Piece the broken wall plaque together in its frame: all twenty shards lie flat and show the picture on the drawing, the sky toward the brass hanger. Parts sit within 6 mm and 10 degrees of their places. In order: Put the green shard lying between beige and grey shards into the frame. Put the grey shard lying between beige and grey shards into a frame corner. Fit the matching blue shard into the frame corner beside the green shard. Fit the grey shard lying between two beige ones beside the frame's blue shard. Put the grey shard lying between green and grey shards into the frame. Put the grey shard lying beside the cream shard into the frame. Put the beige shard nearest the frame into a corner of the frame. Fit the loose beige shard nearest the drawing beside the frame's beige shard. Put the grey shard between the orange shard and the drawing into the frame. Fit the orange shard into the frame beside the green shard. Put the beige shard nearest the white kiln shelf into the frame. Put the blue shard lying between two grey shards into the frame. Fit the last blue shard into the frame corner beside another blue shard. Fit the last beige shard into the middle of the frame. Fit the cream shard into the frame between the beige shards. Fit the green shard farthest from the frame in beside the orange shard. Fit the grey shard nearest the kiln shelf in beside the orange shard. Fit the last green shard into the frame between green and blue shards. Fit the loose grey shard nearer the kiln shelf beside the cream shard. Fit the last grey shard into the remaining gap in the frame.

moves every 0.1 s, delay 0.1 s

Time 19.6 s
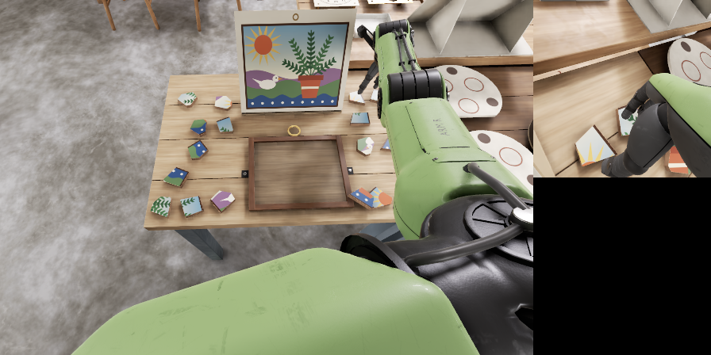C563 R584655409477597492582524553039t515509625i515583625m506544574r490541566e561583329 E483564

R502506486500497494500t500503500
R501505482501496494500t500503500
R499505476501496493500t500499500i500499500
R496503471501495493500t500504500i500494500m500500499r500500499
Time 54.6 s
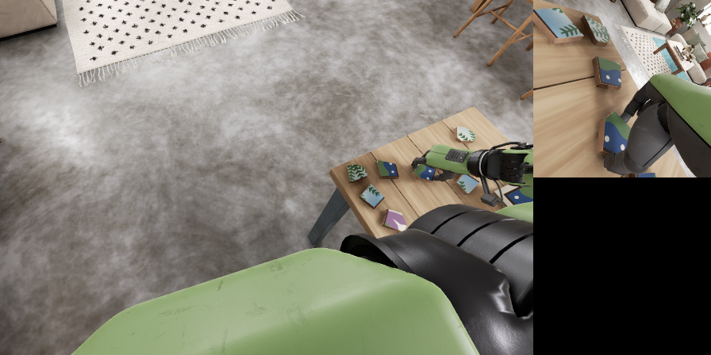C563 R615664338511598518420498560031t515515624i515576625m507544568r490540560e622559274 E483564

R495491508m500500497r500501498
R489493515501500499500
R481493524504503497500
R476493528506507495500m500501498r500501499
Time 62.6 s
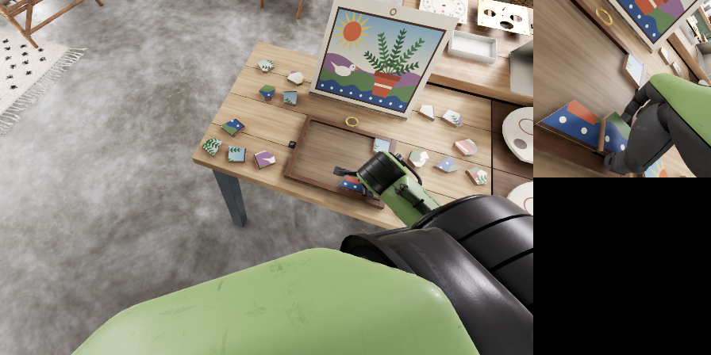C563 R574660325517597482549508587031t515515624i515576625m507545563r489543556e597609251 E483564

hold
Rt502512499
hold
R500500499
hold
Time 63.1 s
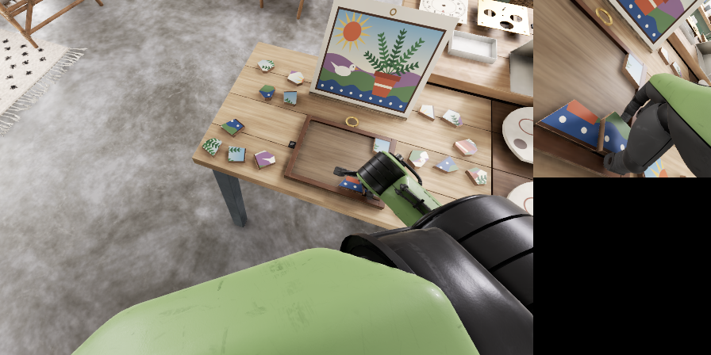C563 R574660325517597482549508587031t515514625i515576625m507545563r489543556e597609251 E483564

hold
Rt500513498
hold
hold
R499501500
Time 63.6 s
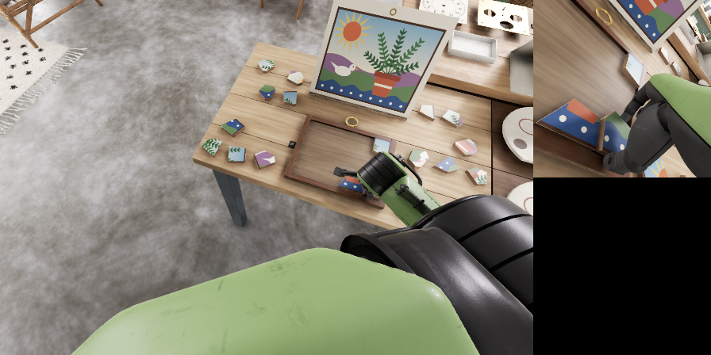C563 R574660324517597482549508587031t516515625i515576625m507545563r489543556e597609251 E483564

R499502499499501500500
hold
Rt500509499i501491499
Rt500503500i500497500
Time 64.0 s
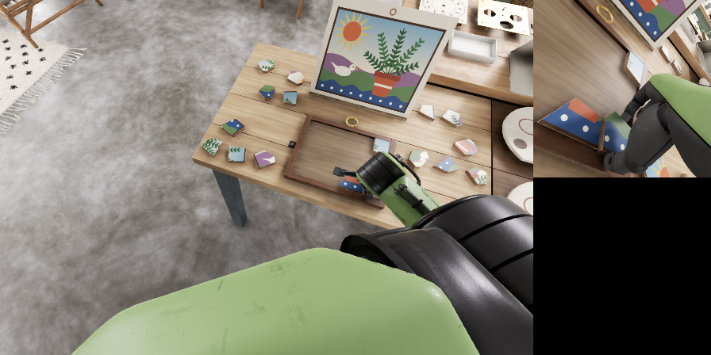C563 R574661324517597481549509586031t515515624i515577625m507545563r489543556e596610251 E483564

Rt500499500i500501500
Rt500498500i500502500
Rt500497500i500503500
hold
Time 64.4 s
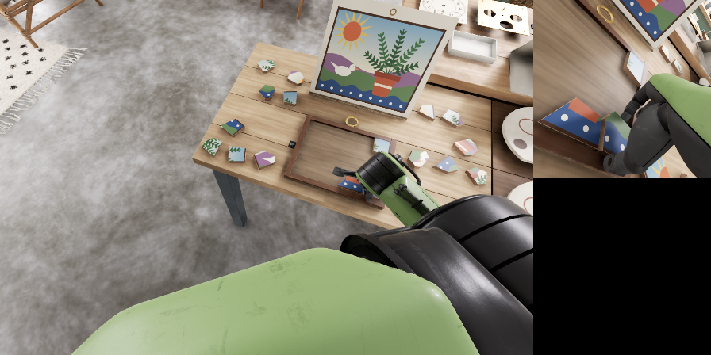C563 R574661324517597481549509586034t515513624i515579625m507545563r489543556e596610251 E483564

Rm500500501
Ri500501500m500499505r500498505
Ri500501500m500500506r501497506
Rt500501500m500500506r501498508
Rm500500506
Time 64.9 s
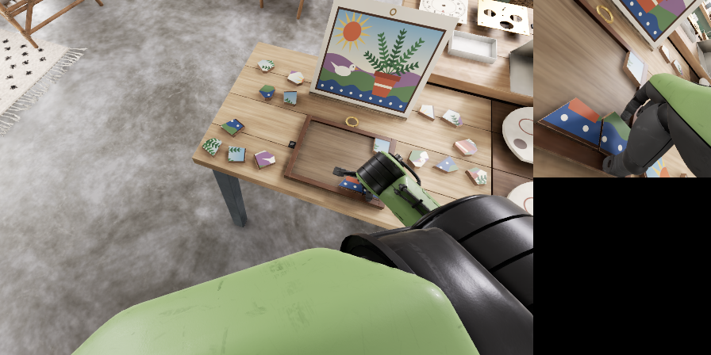C563 R574661324517597481549509586036t515511624i515581625m507544567r490541560e596610251 E483564

Rm500499505r500500504
hold
hold
R500494500m500500501
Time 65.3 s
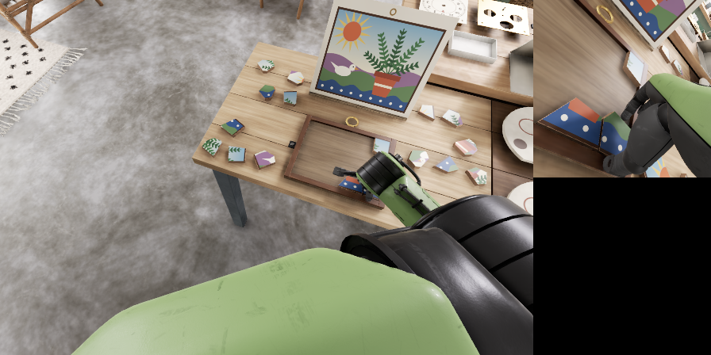C563 R574661324517597481549509586035t515512624i515581625m507543573r490540566e596610251 E483564

R500488501501498498500
R504489504502492497500
R509494507504486496500
R512497511505478496500t500505500i500495500m500500499
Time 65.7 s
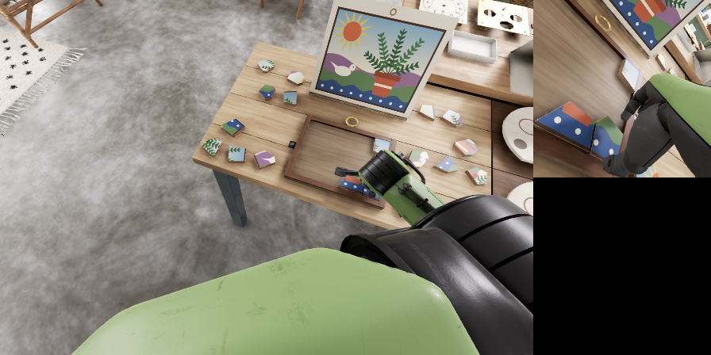C563 R576657326523596486540504591035t515512624i515581625m507543574r490540566e602605251 E483564

R512498514506471495500t500502500i500498500m499500500
R511499516505467496500t500504500i500496500
R508499516503465497500t500499500i500501500m500500501
R505499514501465498500
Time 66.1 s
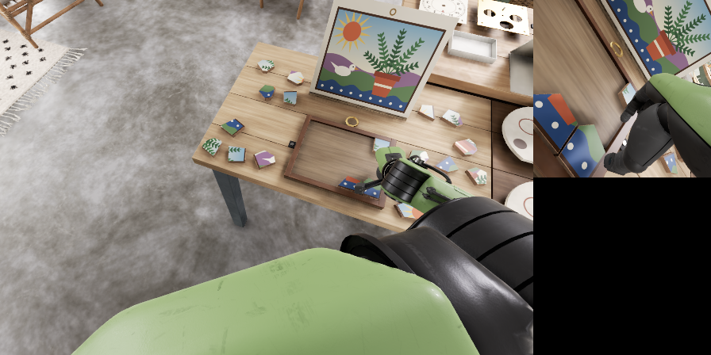C563 R580657332530595502503497600030t515515625i515578625m506543574r490540566e612591254 E483564

R502500513498466498500
R501501510496470499500i500501500
R500500508495476499500
R500500506496482499500
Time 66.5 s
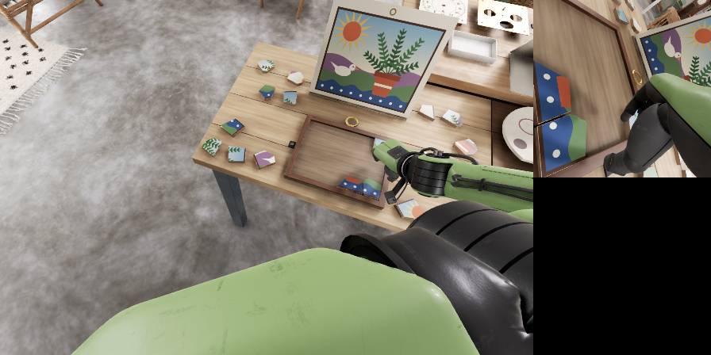C563 R582657337529595513458500591032t515514625i515579625m506543575r490540566e621567268 E483564

R500500504497488499500
hold
hold
R500500500500500500500
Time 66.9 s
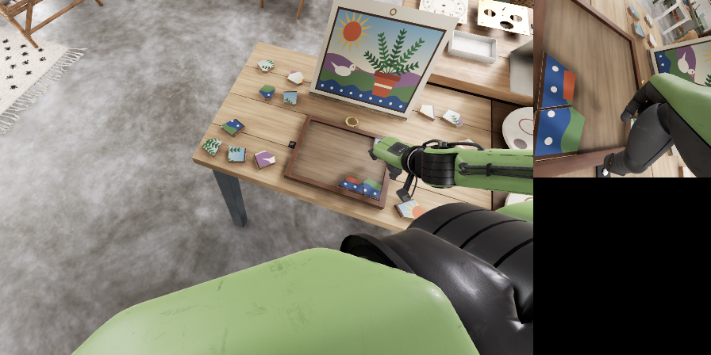C563 R582657339528595514445504583033t515514625i515579625m506543575r490540566e621558277 E483564

hold
B500500499
B500500490
R499499500 B500500475
R500500499 B500500458
B500500444
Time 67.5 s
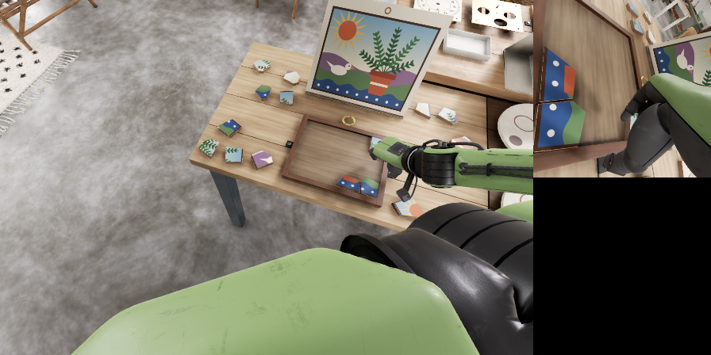C564 R582657339529595514445504583033t515514625i515579625m506543575r490540566e622558277 E483564

B500500434
B500500429
R500500500 B500500432
B500500439
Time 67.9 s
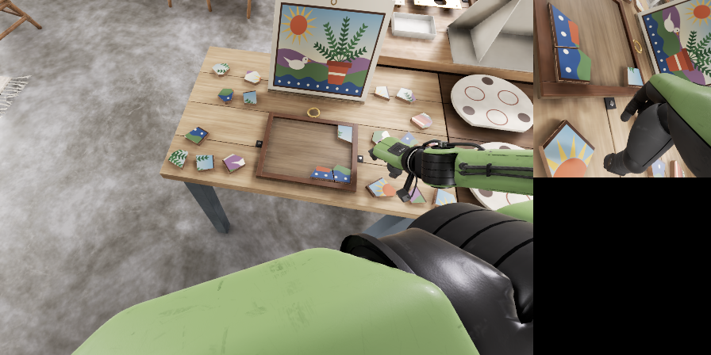C563 R582657339528595514445504583033t515514625i515579625m506543575r490540566e621558277 E483564

B500500450
B500500465
R499499501 B500500483
hold
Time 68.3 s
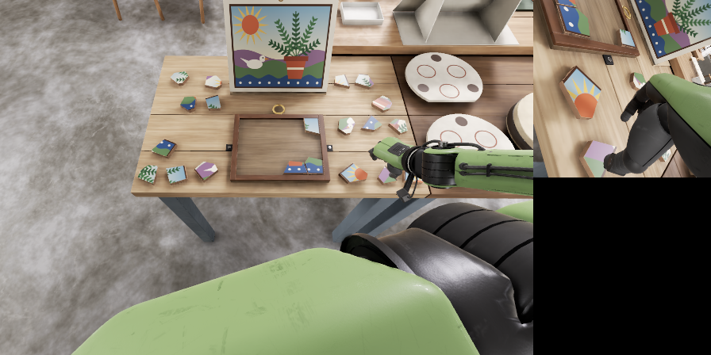C563 R582657339528595514445504583033t515514625i515579625m506543575r490540566e621558277 E483564

R498499501
hold
hold
hold
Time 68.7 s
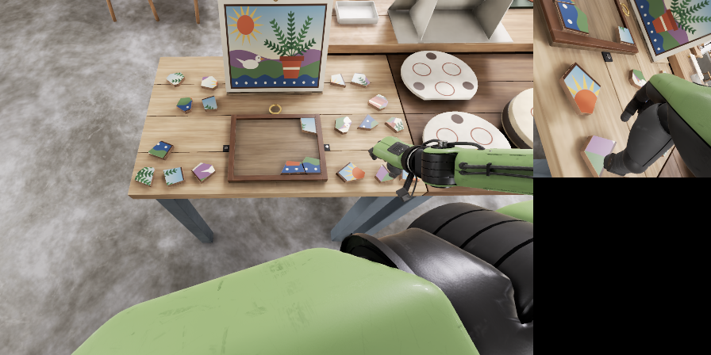C563 R582657339528595514445504583033t515514625i515579625m506543575r490540566e622558277 E483564

R503505496
R506511493500500501500
R508514491
R508514492501500501500
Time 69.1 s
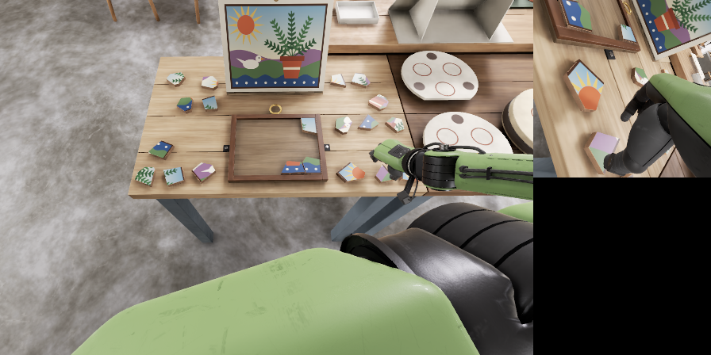C563 R583659337528595514445504583033t515514625i515579625m506543575r490540566e622560274 E483564

R505512495502500502500
R501509498502500502500t500504500i500496500
R500505499502500501500t500505500i500495500
R500504500t500505500i500495500
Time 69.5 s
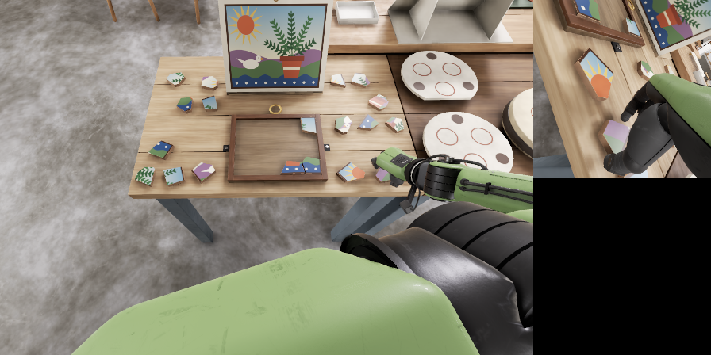C563 R585664335526595516445501583032t515514625i515579625m506543575r490540566e622568266 E483564

Rt500505500i500495500
R500501500t500504500i500495500
R499500500500500500500t500504500i500495500
Rt500502500i500498500
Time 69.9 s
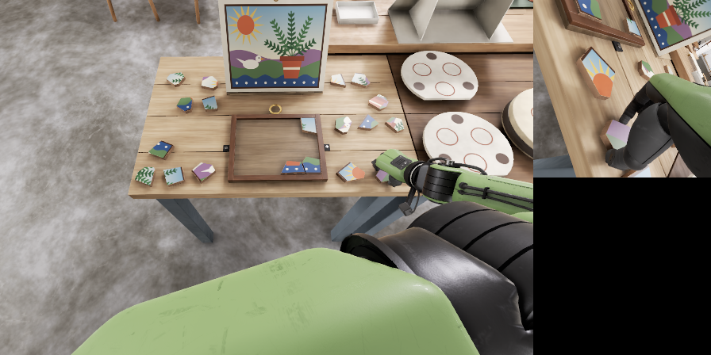C563 R585665335525595518445499583023t515520625i515573626m506543575r490540566e621570264 E483564

Rt500506499i500494499m500500498r500500498
R500501500i501494499m500500497r500500497
Rt501509498i501492498m500500497
R500500500500500500500m500500497r500500497
Ri501492499m500500497r500500497
R500497500499500500500m500500497
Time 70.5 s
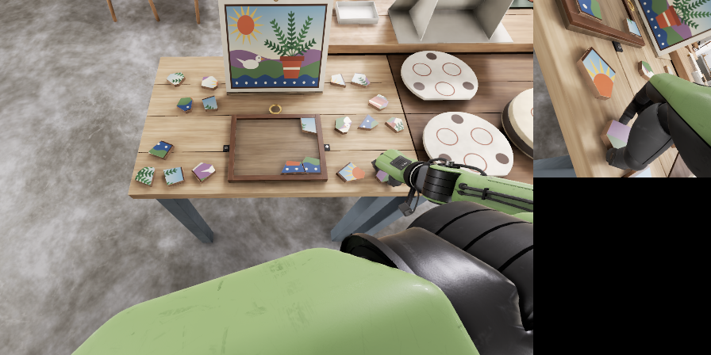C563 R585665335525595518445499583021t515521624i515572625m506543571r490540562e621571263 E483564

R500494500498500499500t501509499i501491499m500500497r500500497
R499492501497501498500m500500497
R498491501498502497500m500500497r500501498
R495492500500504498500m500500497r500501498
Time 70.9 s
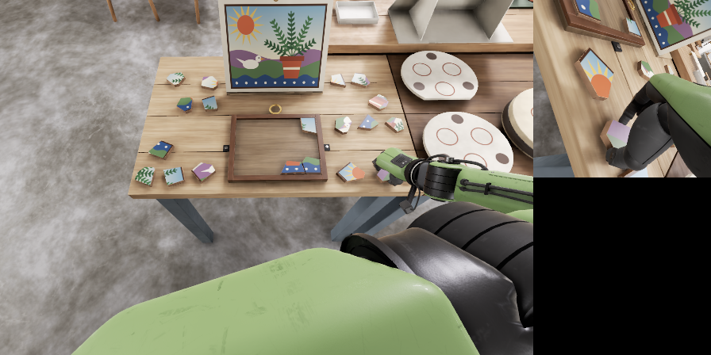C563 R585662335527595515445502584021t515521625i516571626m507544567r490540559e622565269 E483564

R492494500503508499500i500490498
R488495500505513500500t500510498m500501498r500501499
R483495501506516500500i501490498r500501499
R478495501505519500500
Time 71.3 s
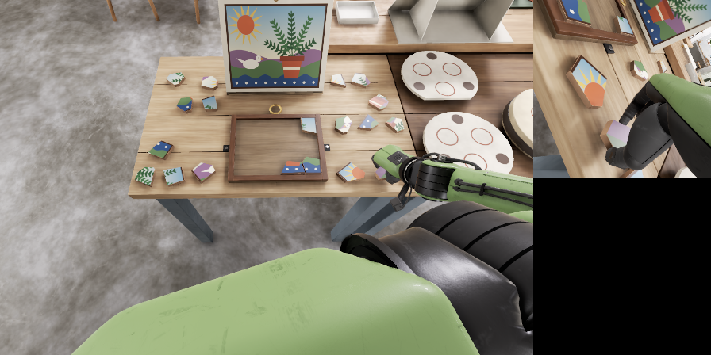C563 R582660335530594515455500589021t515521625i515571626m507544564r490541557e621571264 E483564

R474494502502520499500i502489498m500501499r500501499
R472494502499519499500
R471494502495518500500t501511498
R470495501492515501500
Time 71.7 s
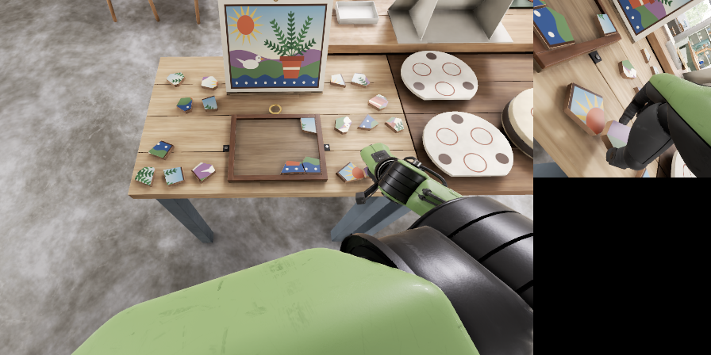C563 R572658336534594510481497598022t515521624i515571626m506545563r490543556e607598251 E483564

R471495499489512501500
R475495498489509501500
R479495498489506501500t501512497i501488497
R485496498492503501500
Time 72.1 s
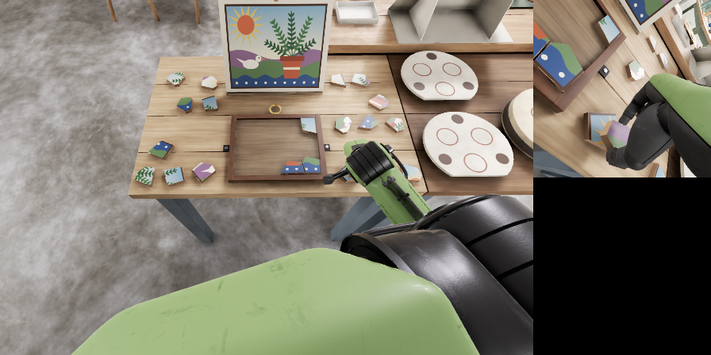C563 R561656335532594491499510599022t515521624i515571626m506545563r490543556e587618254 E483564

R490497499494502500500
R495499500497501500500
R498500500
hold
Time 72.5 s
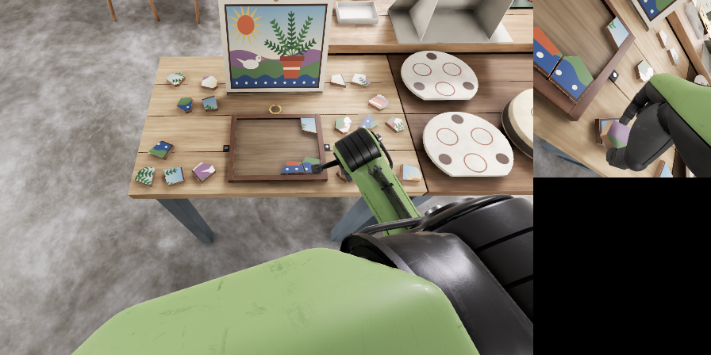C563 R556655334531593481503519598022t515521624i515571625m506545563r490543556e578622258 E483564

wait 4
R500499500
hold
hold
hold
B504500505
B514500519
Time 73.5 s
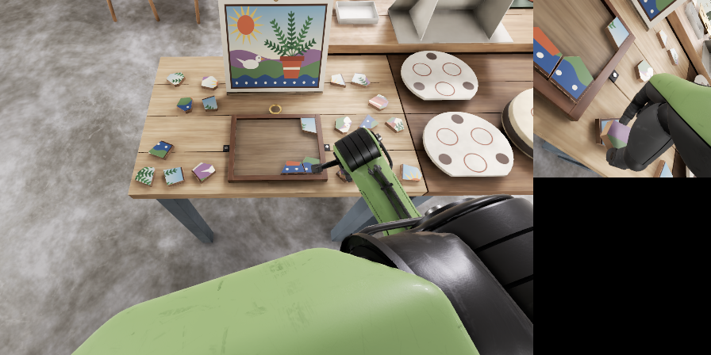C563 R556654334531593481503519598022t515521624i515571625m506545563r490543556e578622258 E483564

B526501537
R498501504 B533501548
B533501547
B525501535
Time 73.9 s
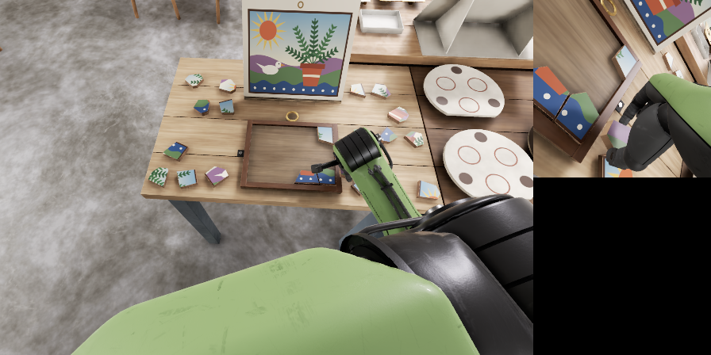C563 R556654334531593481503519598022t515521624i515571625m506545563r490543556e578622259 E483564

hold
hold
R502499496
hold
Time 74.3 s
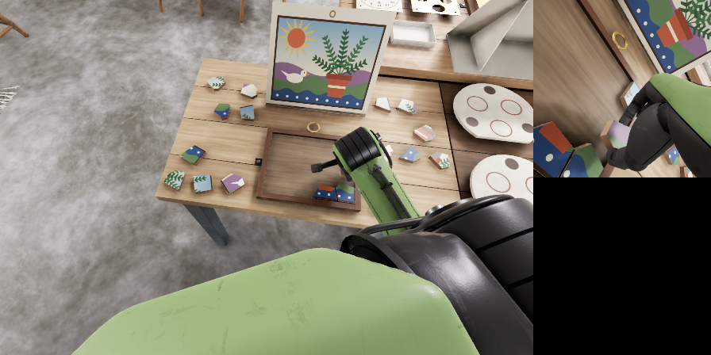C564 R556654334531593481503519598022t515521624i515571625m506545563r490543556e578622258 E483564

hold
hold
hold
hold
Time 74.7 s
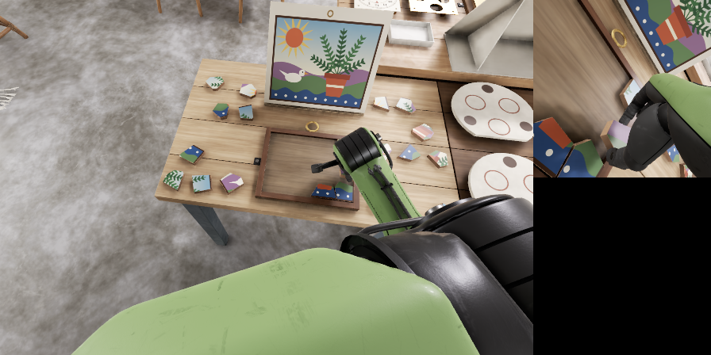C564 R556655334531593481503519598022t515521624i515571625m506545563r490543556e578622258 E483564

hold
hold
R506499499501503499500
R515497496502507499500
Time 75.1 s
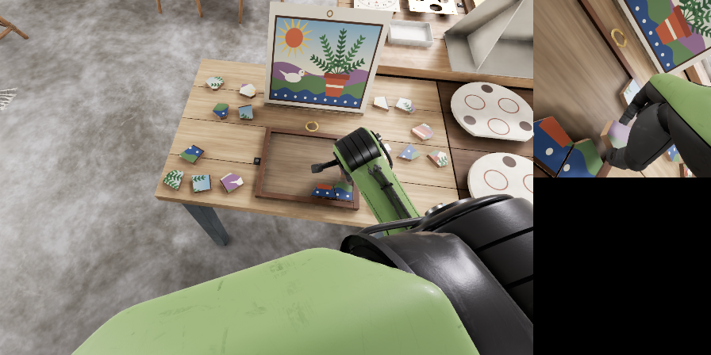C563 R556655334531593481503519598022t515521624i515571625m506545563r490543556e578622258 E483564

R526497492504511497500
R535497489505515496500
R545499486505519495500
R553502483506521494500
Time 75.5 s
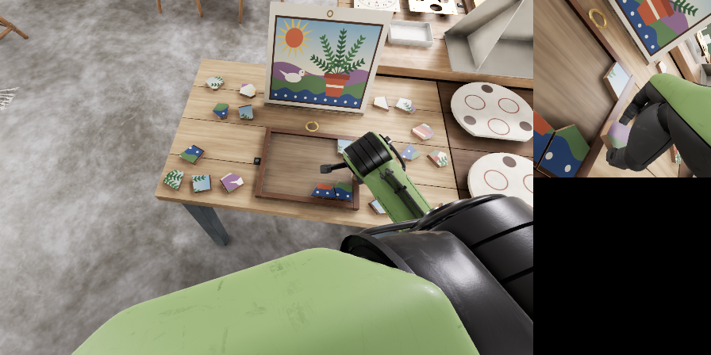C563 R566654331531593481518514597022t515521624i515571625m506545563r490543556e589616257 E483564

R558504479506522492500
R559504478506523492500
R558503478507522491500
R556502479508520491500
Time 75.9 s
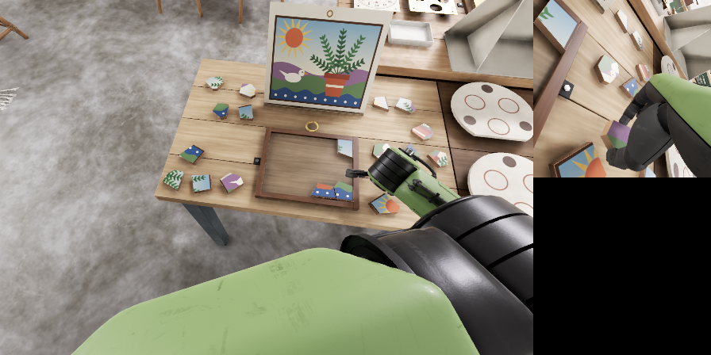C563 R588655323534592479548503588022t515521624i515571625m506545563r490543556e606599254 E483564

R548500481508516492500
R539499485507513493500
R526498490505509495500
R516498494504505496500
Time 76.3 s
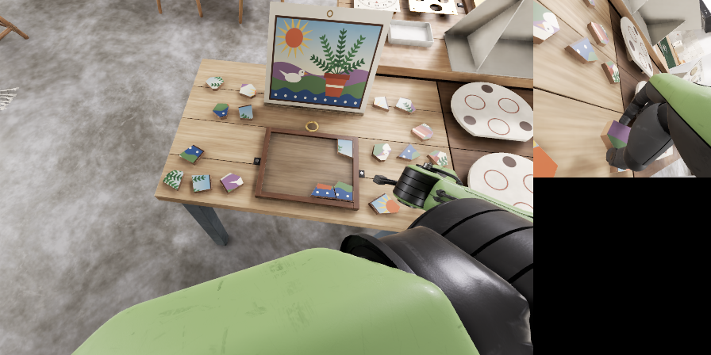C563 R609656315539590480567487573022t515521624i515571625m506545563r490543556e617583255 E483564

R508498497502502498500
hold
hold
hold
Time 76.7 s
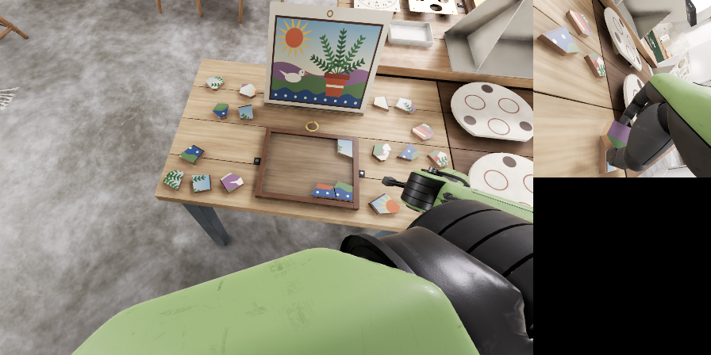C563 R614655314541589481570482569022t515521624i515571625m506545563r490543556e619579256 E483564

hold
B498500506
B494500517
B489500531
B484499543
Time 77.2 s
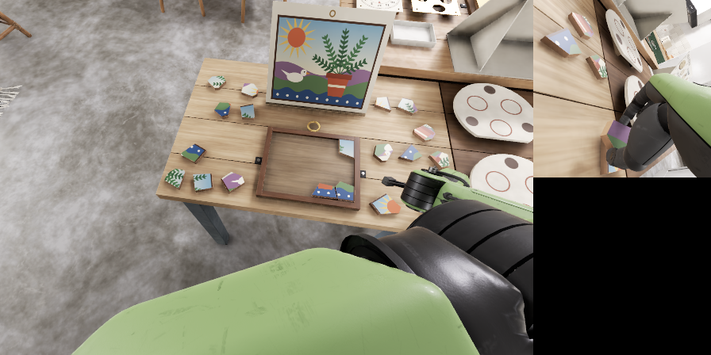C563 R614655313541589481570482569022t515521624i515571625m506545563r490543556e619579256 E483564

R499499500 B480499555
B477499563
B475498571
B472498578
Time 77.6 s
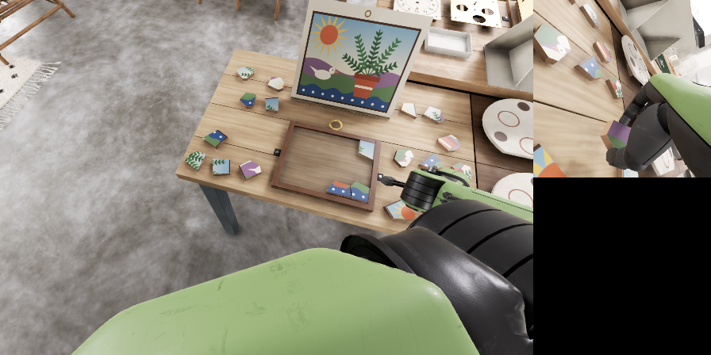C563 R614655314541589481570482569022t515521624i515571625m506545563r490543556e619579256 E483564

B471498582
B470497582
B470497583
R499500501 B471497579
